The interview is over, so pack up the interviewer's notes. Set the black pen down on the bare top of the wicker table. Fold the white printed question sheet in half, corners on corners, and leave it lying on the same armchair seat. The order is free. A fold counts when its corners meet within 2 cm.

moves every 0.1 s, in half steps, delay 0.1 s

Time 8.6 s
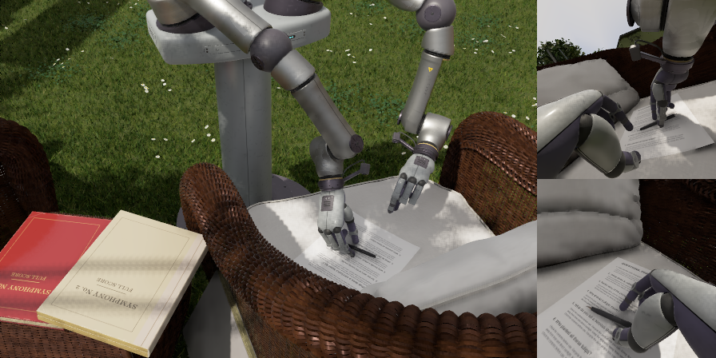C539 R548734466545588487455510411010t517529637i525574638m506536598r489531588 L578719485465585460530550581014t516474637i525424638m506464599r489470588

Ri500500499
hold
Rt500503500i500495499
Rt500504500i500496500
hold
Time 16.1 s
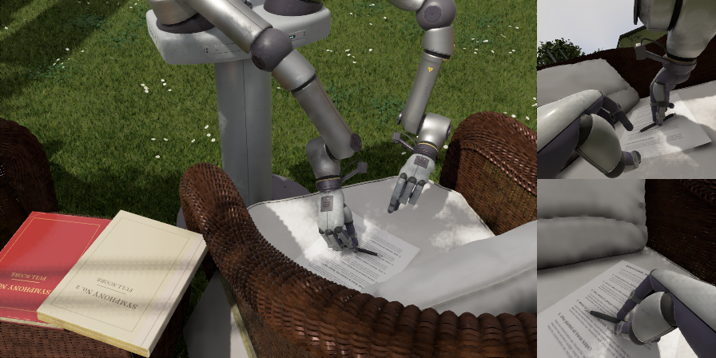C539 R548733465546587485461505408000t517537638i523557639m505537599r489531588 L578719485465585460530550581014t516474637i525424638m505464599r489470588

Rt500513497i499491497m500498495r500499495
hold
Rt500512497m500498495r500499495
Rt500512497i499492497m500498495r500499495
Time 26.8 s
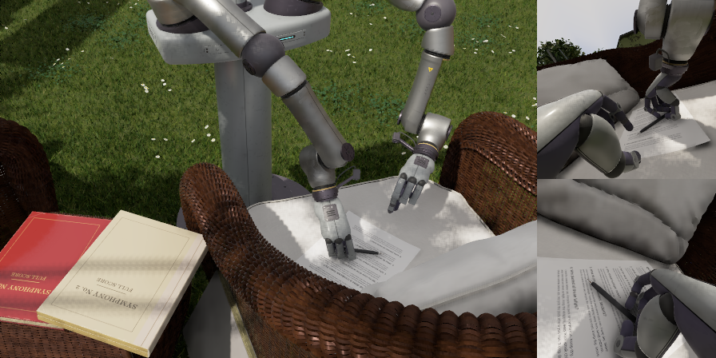C539 R544739465520598501508500400001t517534613i524566614m506536599r489531588 L578719485465585460530550581014t516474637i525424638m505464599r489470588

R500502500t500502500i500495500
Rt500503500i500495500
Rt500504500i500495500
Rt500501500i500500501
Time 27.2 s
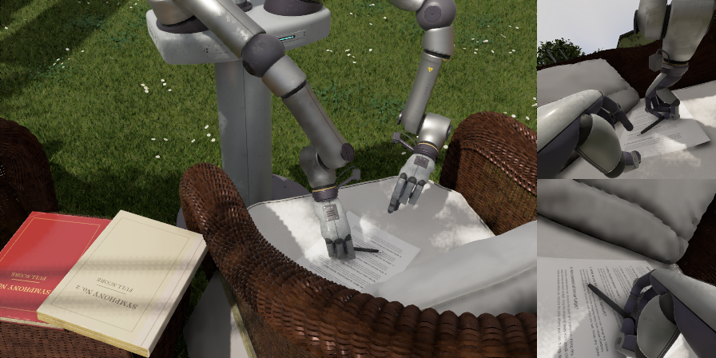C539 R544739465520598501508500400000t517536613i524561614m505536599r489531588 L578719485465585460530550581014t516474637i525424638m505464599r489470588

Rt500502499i500498499m500499498r500500498
Rt500504499i500497498m500498495r500498495
R500502500m500498495
Ri500497498m500498495r500499495
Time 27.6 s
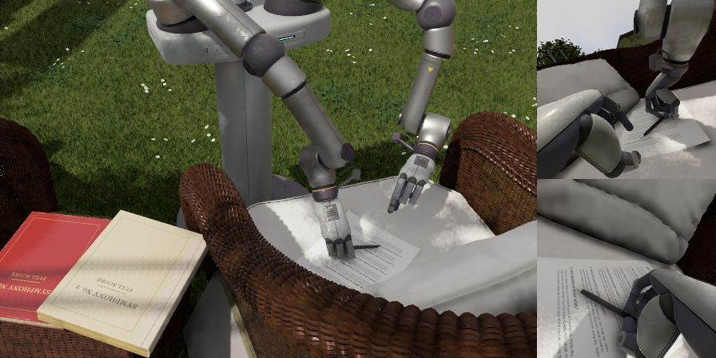C539 R544739465520598501508500400000t517538613i524559614m505535597r489530586 L578719485465585460530550581014t516474637i525424638m505464599r489470588

Ri500496498m500498495r500499495
Rm500498495r500499495
Rt501502498m500498495r500499495
Rm500499495r500499495
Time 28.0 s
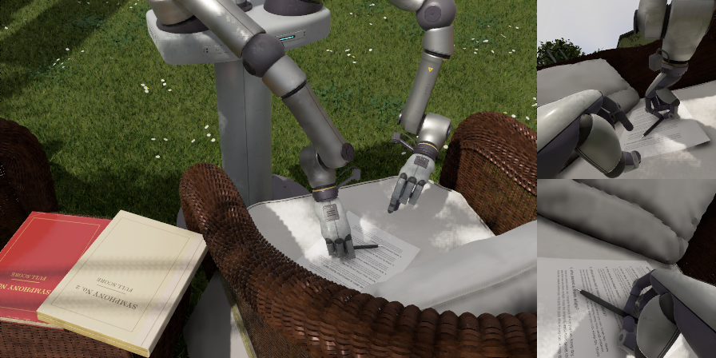C539 R544739465520598501508500400000t517540613i524559614m505532589r489528579 L578719485465585460530550581014t516474637i525424638m506464599r489470588

hold
Rt500502498m500500496r500500497
hold
Rm500500497r500501498
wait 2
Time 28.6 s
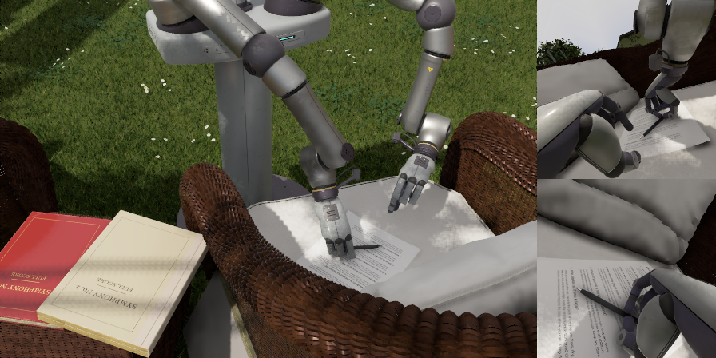C539 R544739465520598501508500400000t518540613i524559614m506532583r489528574 L578719485465585460530550581014t516474637i525424638m506464599r489470588

R500498500
R500492500
R500486500
R500482500
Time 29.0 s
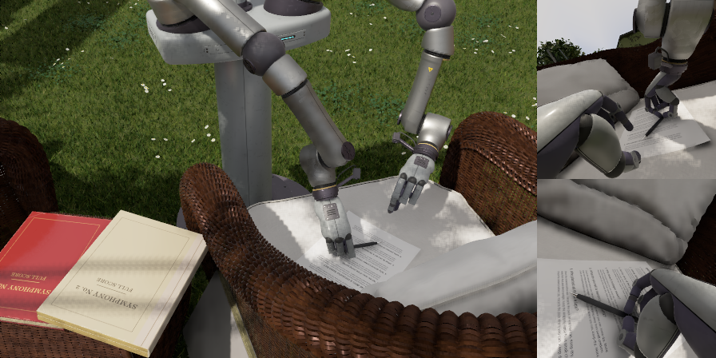C539 R544738465520598501508500400000t518540613i524559614m505532582r489528573 L578719485465585460530550581014t516474637i525424638m506464599r489470588

R500482500
R500482500t500502500i500497499r500500499
R500482500
R500484500i500498500
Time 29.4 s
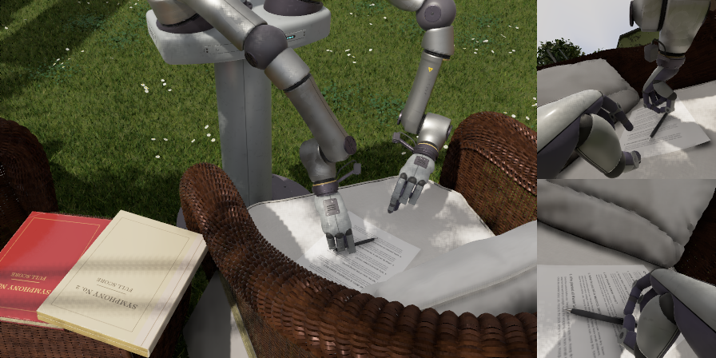C539 R544734465520598501508500400000t518542612i523555612m506532582r489528572 L578719485465585460530550581014t516474637i525424638m505464599r489470588

R500490500t500502500
Rt500502499i500498499
Rt500502499i500498499
R500500500t500501500i500499500m500501501r500500501
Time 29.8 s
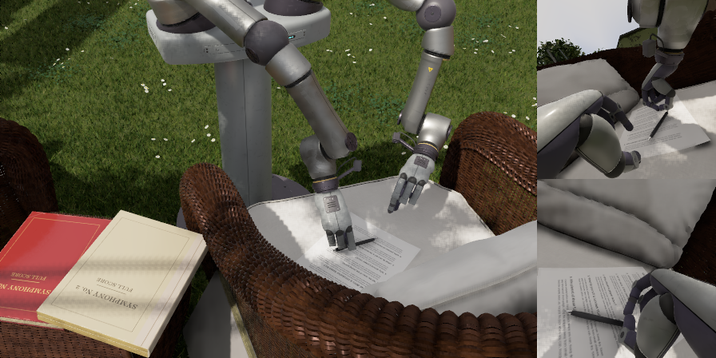C539 R544732465520598501508500400000t517543612i523555613m506532582r489528572 L578719485465585460530550581014t516474637i525424638m505464599r489470588

Rm500501503r500500503
Rm500501504r500500504
Ri500498499m500501504r500500504
Rm500500503r500500503
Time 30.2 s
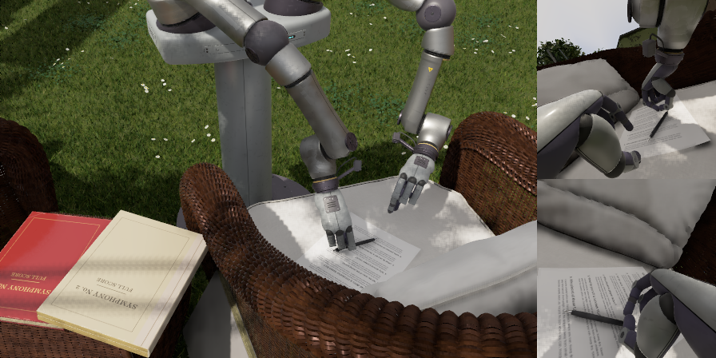C539 R544732465520598501508500400000t517543612i523555614m505533585r489528575 L578719485465585460530550581014t516474637i525424638m506464599r489470588

Rm500500502
Rt500502499r500500502
Rm500500501
hold
